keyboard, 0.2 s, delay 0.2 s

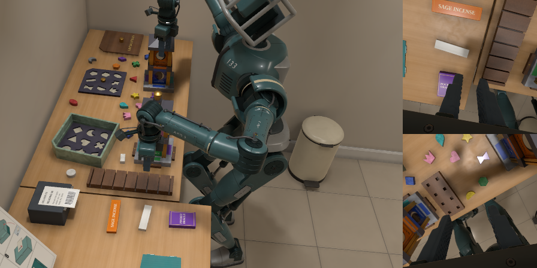R -37 921 1483, 0 100 0, 36 0 93, 50. L -52 1005 944, 0 100 1, 3 -1 100, 21. Base. Camera 1223, 8 67 74, 99 -12 0

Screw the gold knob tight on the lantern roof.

esc
